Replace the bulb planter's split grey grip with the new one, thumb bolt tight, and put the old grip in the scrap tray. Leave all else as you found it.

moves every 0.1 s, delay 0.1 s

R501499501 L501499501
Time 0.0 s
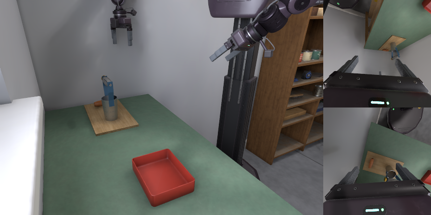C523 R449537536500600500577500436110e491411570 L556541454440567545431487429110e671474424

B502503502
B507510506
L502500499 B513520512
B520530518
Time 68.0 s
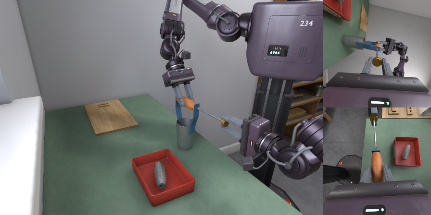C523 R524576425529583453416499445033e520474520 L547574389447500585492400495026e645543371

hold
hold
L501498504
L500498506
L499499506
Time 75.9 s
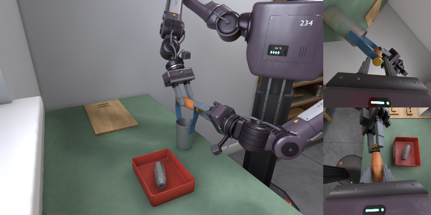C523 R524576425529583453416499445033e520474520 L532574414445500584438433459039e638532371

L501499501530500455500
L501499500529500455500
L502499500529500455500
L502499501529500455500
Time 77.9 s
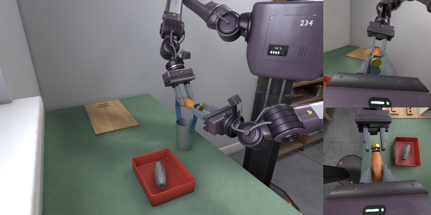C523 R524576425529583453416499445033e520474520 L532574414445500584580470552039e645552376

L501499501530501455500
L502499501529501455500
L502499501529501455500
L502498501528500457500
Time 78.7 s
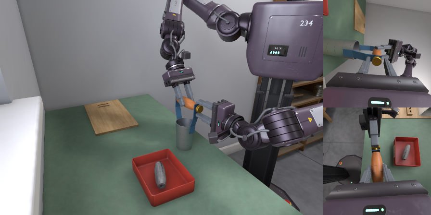C523 R524576425529583453416499445033e520474520 L532574414445499583493400495039e640557383

hold
L502499501500500501461
hold
hold
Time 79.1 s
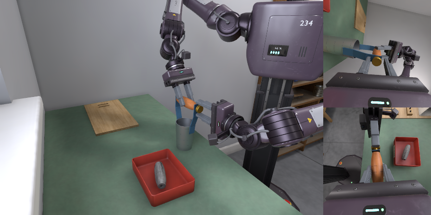C523 R524576425529583453416499445033e520474520 L532574414445499583493400494039e640557383

hold
hold
hold
L502498501498500503500
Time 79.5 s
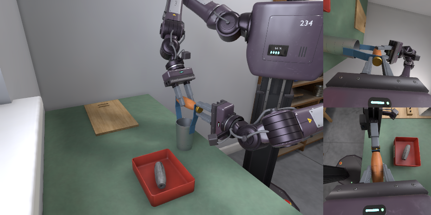C523 R524576425529583453416499445033e520474520 L532574414445499583493400494026e640557383

L502498501488500519500
L501498501477500535500
L501498500472500542500
L502498500472500544500
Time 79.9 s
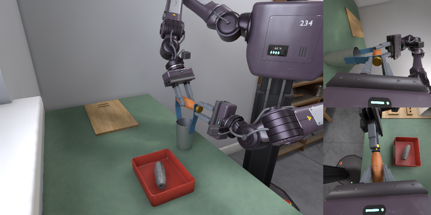C523 R524576425529583453416499445033e520474520 L532575414445500584536410523026e641555380

L502498501472499544500
L502497501472499544500
L502497501472500544500
L501498500472500544500
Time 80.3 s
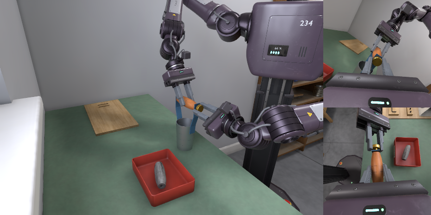C523 R524576425530583453416499445033e520474520 L532574414445500584579468552026e644552376

L501498501472500544500
L502498501472499544500
L502498501472499544500
L502498501472499543500
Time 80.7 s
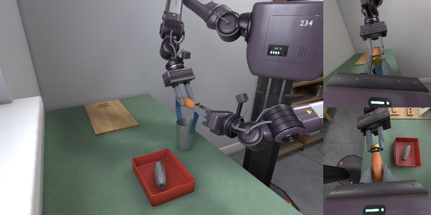C523 R524576425530583453417499445033e520474520 L532574414445500584574546548026e646548373

L502498501472500544500
L501498501472500544500
L501498501473499544500
L502498501473499544500
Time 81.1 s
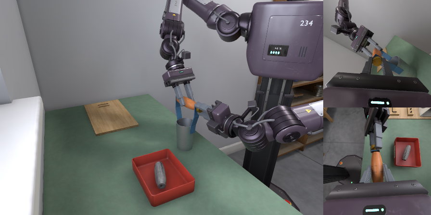C523 R524576425530583453417499445033e520474520 L532574414445500584524596515026e647544371

L502498501472500544500
L502498501472500544500e494488497
L502499501473500544500
L502499501473500544500
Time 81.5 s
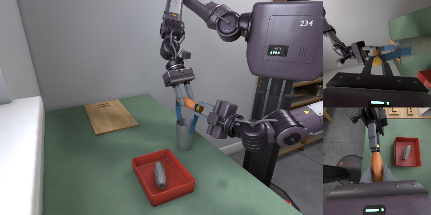C523 R525576425530583453417499445033e520474520 L532574414445500583459587473026e646538369

L501499501473500543500
L501499501472500543500
L502499501472500544500
L502500501472500544500
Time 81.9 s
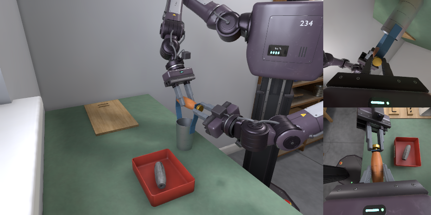C523 R524576425530583453416499445033e520474520 L532574414445499583419525447026e643535369

L502500501472500543500
L501500501471500543500
L501500501471500543500
L501500501472500543500
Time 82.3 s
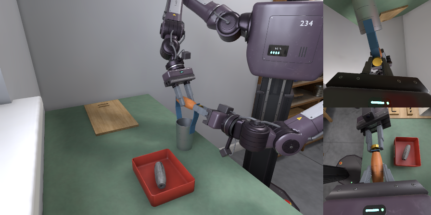C523 R524576425529583453416499445033e520474520 L532574414445499584429448453026e638533370

L502500501472500543500
L501499500471500543500
L501499500471499543500
L501499501474499540500
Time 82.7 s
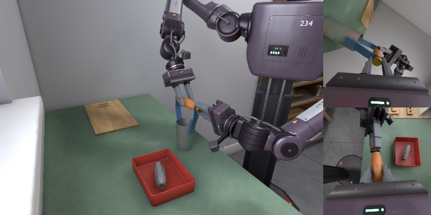C523 R524576425529583453416499445033e520474520 L532574414445500584482402488026e633530373

L502499500484500525500
L502498501495500509500
hold
hold
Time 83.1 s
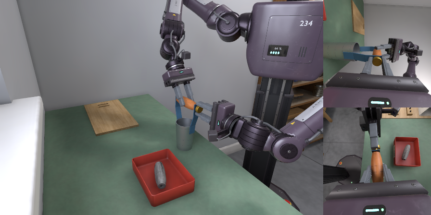C523 R524576425529583453416499445033e520474520 L532574414445500584504400502026e632530374

hold
hold
L502498500
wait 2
L501498500500500500513
hold
L502498500
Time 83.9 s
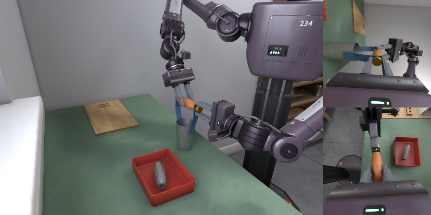C523 R524576425529583453416499446033e520474520 L532574414445500584503400503026e631530374

hold
hold
hold
L501499501507500490500
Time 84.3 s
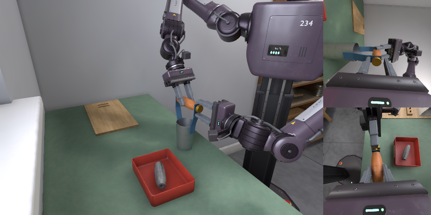C523 R524576425529583453416499445033e520474520 L532574414445500584504400502039e632530374

L501499501519500472500
L502500501527500459500
L502499501530500455500
L502499501530500455500
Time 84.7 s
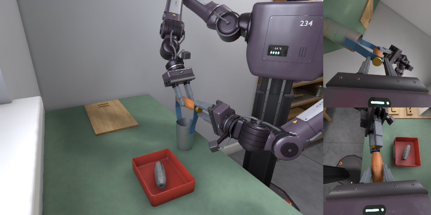C523 R524576425529583453416499445033e520474520 L532574414445499583452419467039e636532371

L502499501529501455500
L502499501529501455500
L501499500529500455500
L501499501529500455500
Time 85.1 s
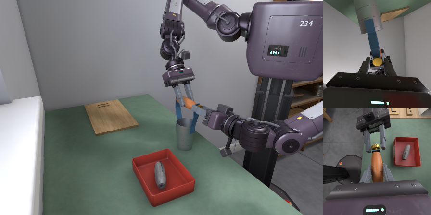C523 R524576425529583453416499445033e520474520 L532574414445499584417489446039e641534370

L502499500529500455500
L502499500529500455500
L502499500529500455500
L501498501530500455500
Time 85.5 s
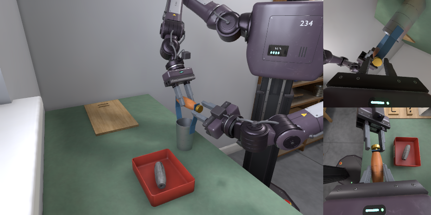C523 R524576425529583453416499445033e520474520 L532574414445500584437566459039e645538369

L501499501530500455500
L501499501529501455500
L501499501529501455500
L501499501529500455500
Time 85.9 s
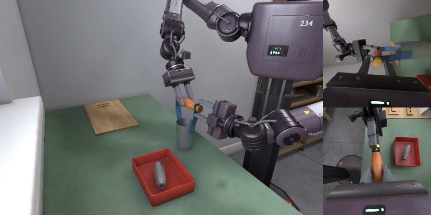C523 R524576425529583453416499445033e520474520 L532574414446499584499600501039e647542370

L502499500529500455500
L502499500529500455500
L501499500529501455500e496505505
L501499501529501456500
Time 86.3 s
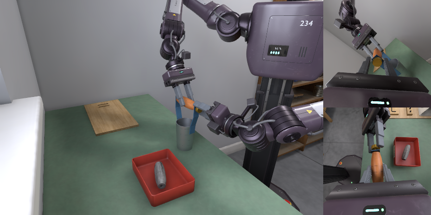C523 R524576425529583453416499445033e520474520 L532574414445499584562567541039e647546372

L501499501529500455500
L502499501529500455500
L502499501529501456500
L501500501529501455500
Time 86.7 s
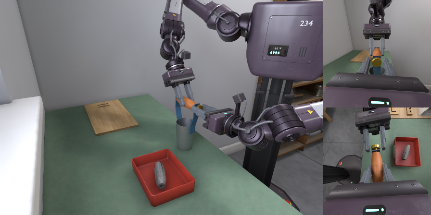C523 R524576425529583453416499445033e520474520 L532574414445499584583491555039e646550375

L501499501530501455500
L502499501529500455500
L502499501529500455500
L502499501530501456500
